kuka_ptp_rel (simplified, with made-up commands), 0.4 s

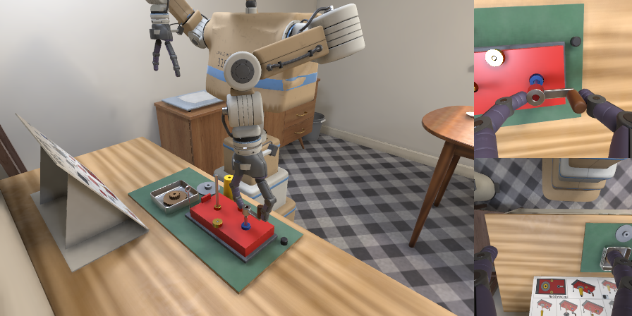R joints 143 21 -103 120 -70 45 101, 288 -152 339, 0 0 -100, 0 100 0, 126, tips 0 -74 146, 0 74 147. L joints 106 43 -121 85 -75 8 41, 424 411 117, -2 10 -99, -1 99 10, 57, tips 0 37 146, 0 -37 146. Torso joints 504. Base. Camera 802 765 522, -60 -65 -47, -73 68 0

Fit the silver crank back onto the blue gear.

R: PTP_REL {A1 -0.05, A2 0.00, A3 0.00, A4 0.03, A5 0.01, A6 -0.06, A7 0.03}
L: PTP_REL {A1 0.06, A2 -0.03, A3 -0.19, A4 0.24, A5 0.26, A6 0.08, A7 1.28}
L: GRIP(42.3)
